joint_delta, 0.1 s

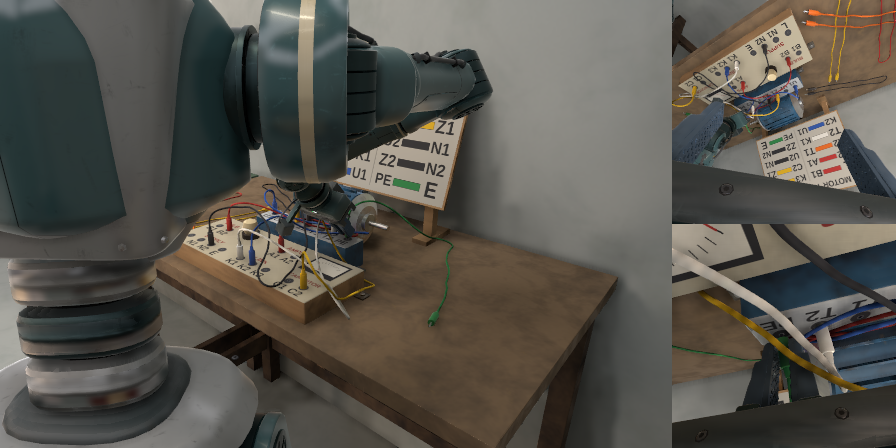R joints 88 37 -121 114 39 -86 131, 476 -237 85, 52 -42 -74, 64 77 1, 11. L joints 122 64 -94 117 113 -74 -26, 420 182 401, 32 -42 -85, 95 19 26, 110. Torso joints 452. Base. Camera -429 -255 456, 93 4 -37, 4 -100 0

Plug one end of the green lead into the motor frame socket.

R486496497487491510503489 L499498499497500500499500 B500500500
